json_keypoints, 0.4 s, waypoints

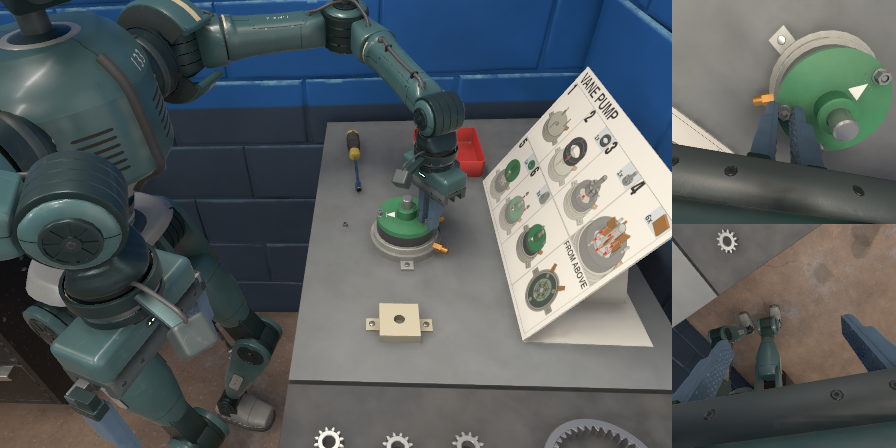R 385 -287 244, 0 0 -100, 0 -100 0, 110. L 530 210 77, 0 -1 -100, -80 60 -1, 13. Base. Camera 639 -440 636, -31 69 -66, 93 37 -6
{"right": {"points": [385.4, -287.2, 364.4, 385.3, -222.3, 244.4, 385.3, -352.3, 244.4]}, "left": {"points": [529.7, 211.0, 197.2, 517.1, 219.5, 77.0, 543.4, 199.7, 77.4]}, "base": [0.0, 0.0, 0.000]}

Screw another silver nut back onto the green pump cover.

{"right": {"points": [385.1, -287.3, 364.7, 385.2, -222.3, 244.7, 385.1, -352.3, 244.7]}, "left": {"points": [529.5, 211.1, 197.5, 529.5, 220.0, 77.4, 529.3, 200.0, 77.6]}, "base": [-0.3, 0.2, 0.000]}
